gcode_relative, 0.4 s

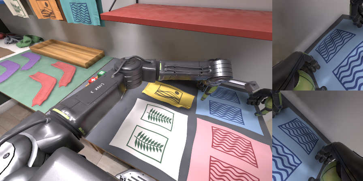R 582 -328 26, 0 0 -100, 98 18 0, 47, tips 15 16 124, 21 78 125, 4 78 126, -13 78 122, -28 80 109. L 576 -123 27, 1 -1 -100, -98 18 -1, 46, tips 15 -17 124, 21 -78 125, 4 -77 125, -12 -78 122, -27 -80 109. Base. Head 25 45. Camera 96 32 426, 64 30 -71, 42 -91 0

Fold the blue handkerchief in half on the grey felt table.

T1 G91 G1 X-0.3 Y1.1 Z0.2 A0.0 B0.0 C0.0 S46.4
T2 G91 G1 X0.7 Y1.9 Z0.6 A0.0 B0.0 C0.0 S46.0
